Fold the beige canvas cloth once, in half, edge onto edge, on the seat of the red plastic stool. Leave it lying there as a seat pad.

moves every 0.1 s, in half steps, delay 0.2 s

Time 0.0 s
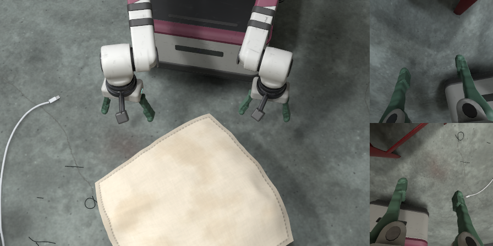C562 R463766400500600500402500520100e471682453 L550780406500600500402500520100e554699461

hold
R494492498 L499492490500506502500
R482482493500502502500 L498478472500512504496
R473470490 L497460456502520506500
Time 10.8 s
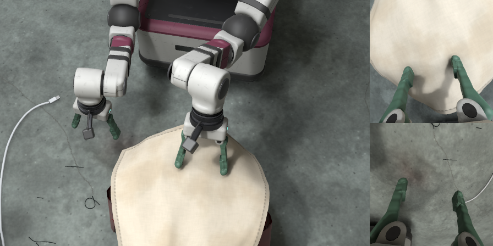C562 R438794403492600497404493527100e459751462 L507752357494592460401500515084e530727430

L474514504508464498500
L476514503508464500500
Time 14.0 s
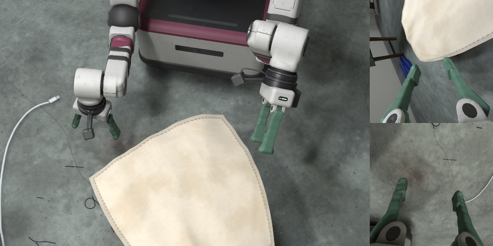C562 R438795403492600497404493527100e459751462 L539735361475567430493570571053e555746435

L507516514476546473496
L505522514478546471500
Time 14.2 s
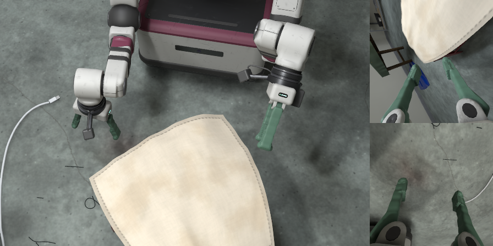C562 R438795403492600497404493527100e459751462 L540736363470564429512576563050e559749438

L503526514478544473500
L499528512479542475500
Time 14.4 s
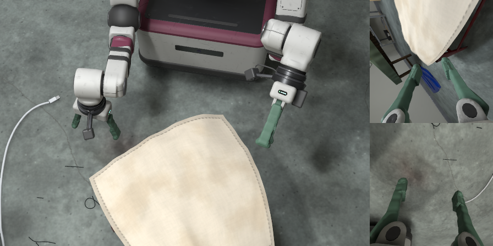C562 R438795403492600497404493527100e459751462 L541739365463560429536579549046e566753443

L499532510483538479500
L500530508487530483500
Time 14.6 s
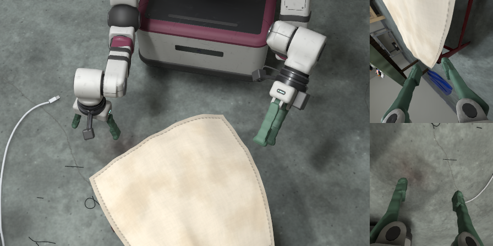C562 R438795403492600497404493527100e459751462 L541741366459559430547579539046e568754445

L500524506491522489500
L502514504494514494500
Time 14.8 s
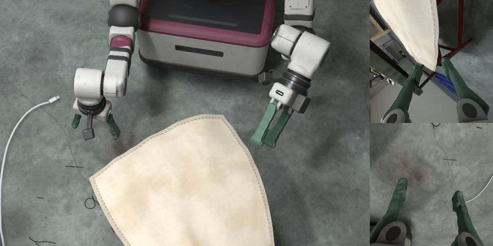C562 R438795403492600497404493527100e459751462 L541745367454558433559577525046e573756448

L502508502498508496500
hold
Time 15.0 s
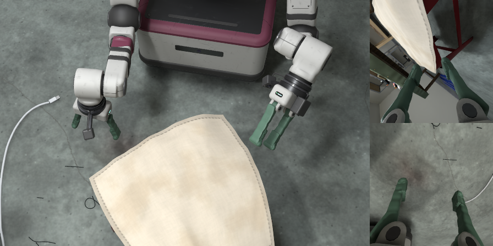C562 R438795403492600497404493527100e459751462 L541747368452558434562576521046e574756449

hold
hold
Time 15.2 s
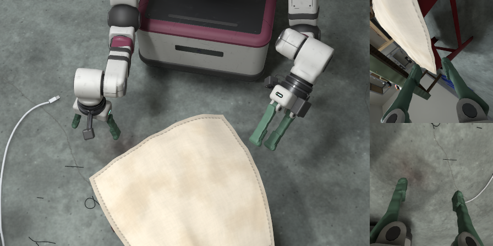C562 R438795403492600497404493527100e459751462 L541747368451558435563575519046e576756450

L493506488498500502500
L485514477498500504500
L480520471498500506500
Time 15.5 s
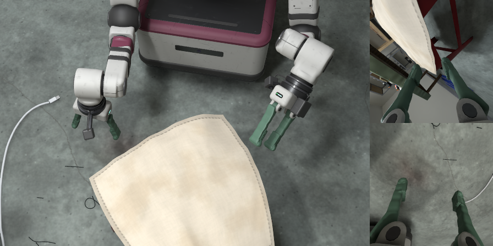C562 R438795403492600497404493527100e459751462 L541747368451558435563575519046e576756450

L476522467
L478522469
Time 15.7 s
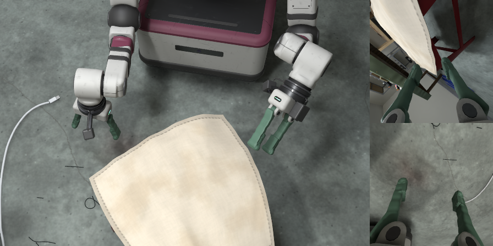C562 R438795403492600497404493527100e459751462 L539749364450556435562576518046e573756449

L481520475500498502460
L485516483498498502460
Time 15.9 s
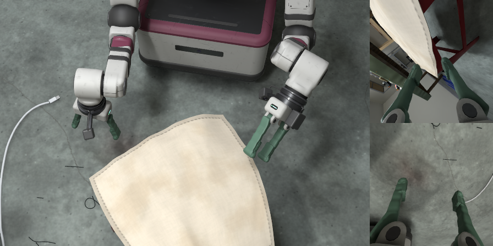C562 R438795403492600497404493527100e459751462 L536752361449555434561577518046e570755448

L491510489498500500460
L496504494
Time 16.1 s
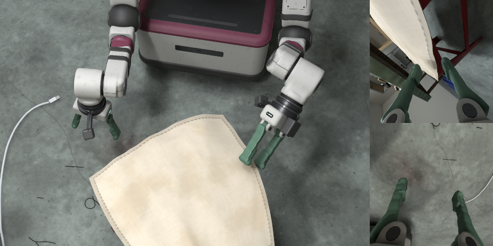C562 R438795403492600497404493527100e459751462 L535754359449555434561578518046e569755447

hold
L500500500500500500460
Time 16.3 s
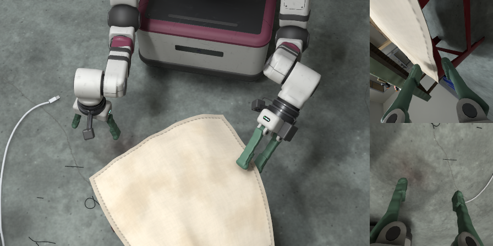C562 R438795403492600497404493527100e459751462 L534755357449554434560578517046e568755447

hold
hold
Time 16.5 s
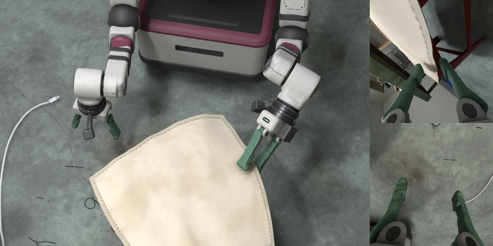C562 R438795403492600497404493527100e459751462 L534755357449555434561578517033e568755447

hold
hold
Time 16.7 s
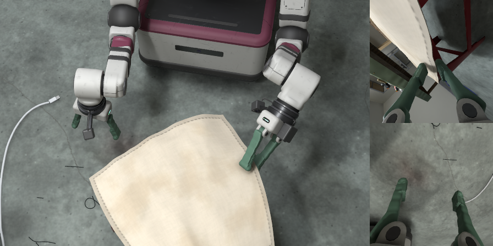C562 R438795403492600497404493527100e459751462 L534755357449555434561578517016e568755447

hold
L510502507503500490500
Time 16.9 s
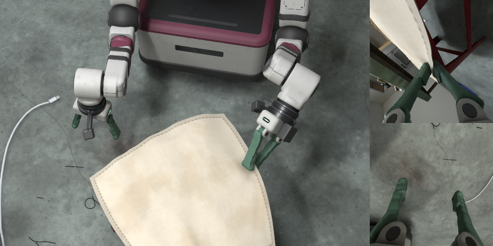C562 R438795403492600497404493527100e459751462 L533755357449555434561578517002e568755447

L519502511507500482500
L527502516508500474500
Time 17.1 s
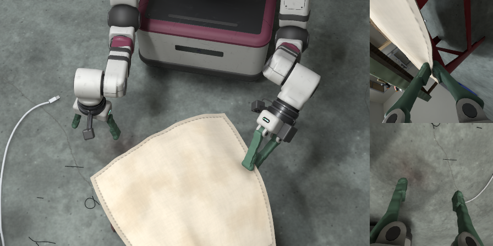C562 R438795403492600497404493527100e459751462 L533755357449555434561578517002e568755447

L531504518510500469500
L533506520510500465500
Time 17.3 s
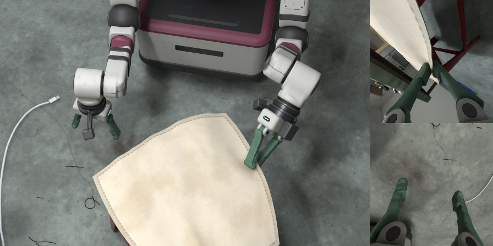C562 R438795403492600497404493527100e459751462 L536755359454561436567571519002e568754446

L535506520510500465500
L535504520510500465500
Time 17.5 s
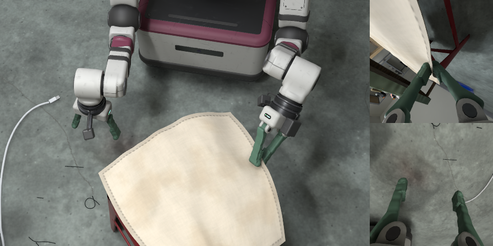C562 R438795403492600497404493527100e459751462 L540756361462568438576562522002e566754445

L533504520512500465500
L535506520512498465500
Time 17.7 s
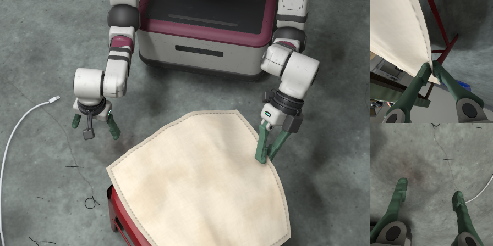C562 R438795403492600497404493527100e459751462 L543756363469573440581553523002e565753444

L535504518510498465500
L535504518510500465500
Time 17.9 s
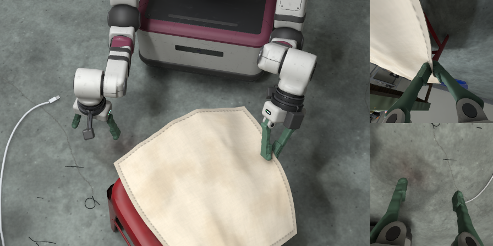C562 R438795403492600497404493527100e459751462 L547757365479579443588541525002e563752443

L533504518510500465500
L525500514510500465500
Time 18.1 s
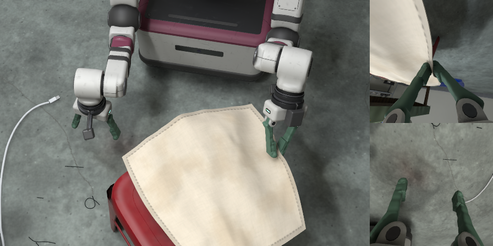C562 R438795403492600497404493527100e459751462 L550757367490583446592528527002e560752442

L515498509510500465500
L504494502510500465500
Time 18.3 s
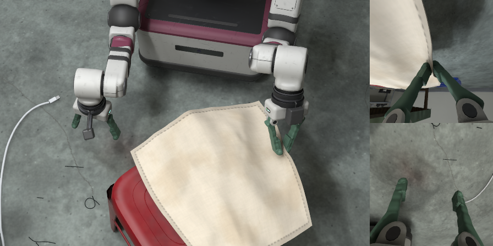C562 R438795403492600497404493527100e459751462 L555758369504586450595512527002e556751442

L496490498510500465500
L492488496510500467500
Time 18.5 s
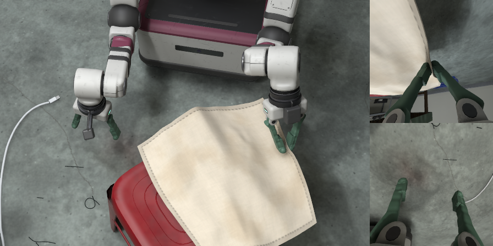C562 R438795403492600497404493527100e459751462 L556758370513587452596501527002e554750441

L490488493510500467500
L490488493508500464500
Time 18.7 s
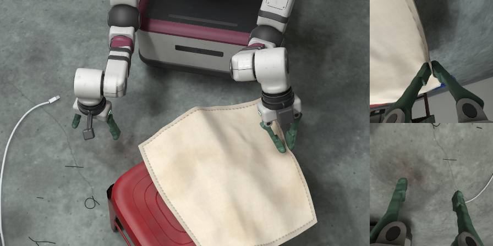C562 R438795403492600497404493527100e459751462 L555756370527586457595484527002e546746439

L490488493508500464500
L490488495510500467500
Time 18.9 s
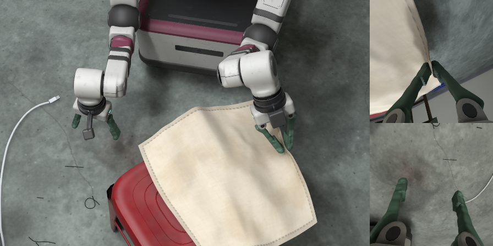C562 R438795403492600497404493527100e459751462 L555755369535584459593474526002e544745439

L488484493510500467500
L473472484508498468500
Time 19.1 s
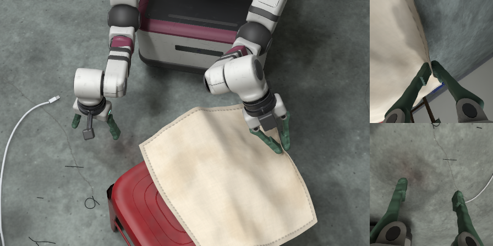C562 R438795403492600497404493527100e459751462 L553754368549579463587458525002e539741437

L455456475508496472500
L444446471507496478500
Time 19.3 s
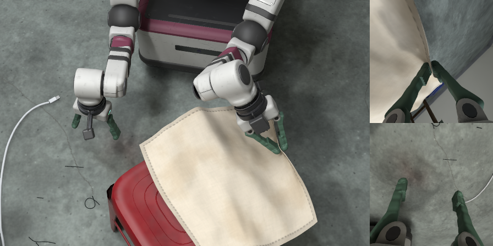C562 R438795403492600497404493527100e459751462 L552752368557575465583449524002e538740437

L440446468505496486500
L442452470498494502500
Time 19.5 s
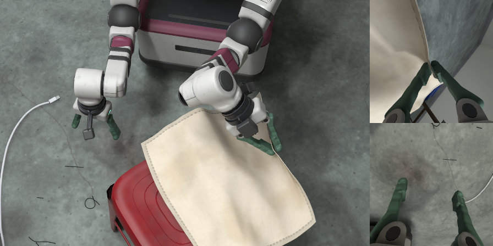C562 R438795403492600497404493527100e459751462 L548748365565569469576439523002e533733433

L443460475491494519500
L447468477488494529500
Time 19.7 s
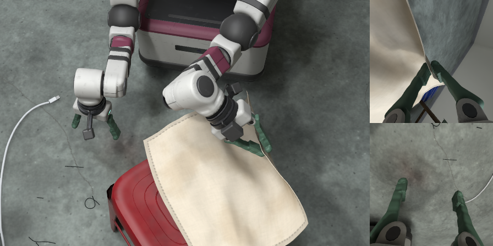C562 R438795403492600497404493527100e459751462 L539740361570565472571434524002e527718427

L449472479488494533500
L451474479488494533500
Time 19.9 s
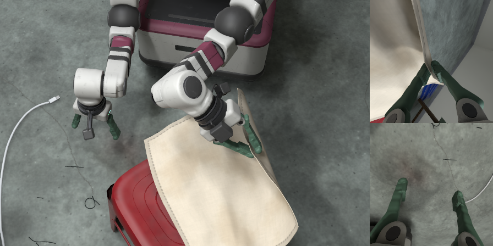C562 R438795403492600497404493527100e459751462 L535737359567568471574439527002e526714426

L453474479488494533500
L457474483488494529500
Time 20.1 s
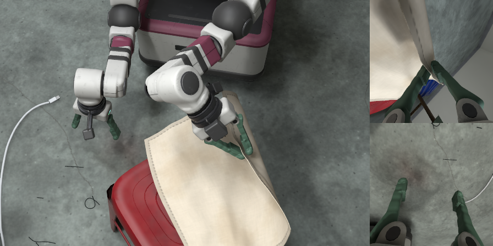C562 R438795403492600497404493527100e459751462 L528733356557576469582452533002e524706424

L465478486490494525500
L477486489493496518500
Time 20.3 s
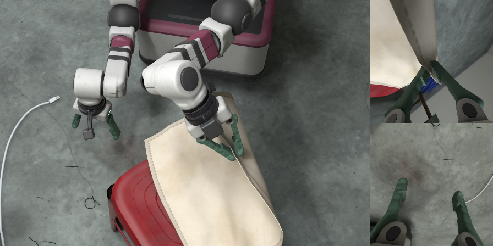C562 R438795403492600497404493527100e459751462 L523730354548581467586464537002e524701423

L486494493
L494498498498500504500
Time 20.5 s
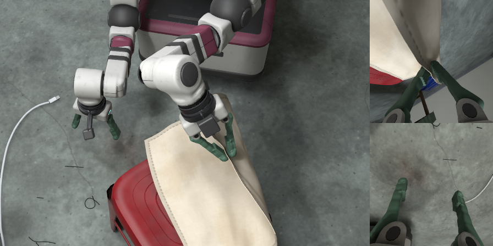C562 R438795403492600497404493527100e459751462 L520728353542584465587473540002e523699423

hold
hold
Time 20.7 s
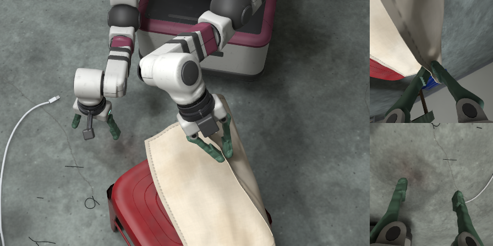C562 R438795403492600497404493527100e459751462 L518728352541584464588475540002e523699423

L500500500
hold
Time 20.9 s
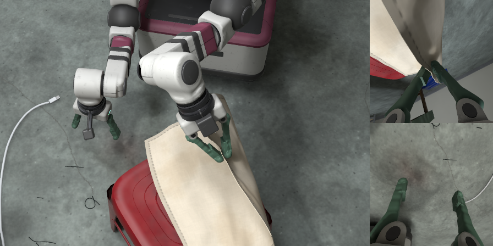C562 R438795403492600497404493527100e459751462 L518728352540584464588476540002e523699423

hold
L486506497498502508500
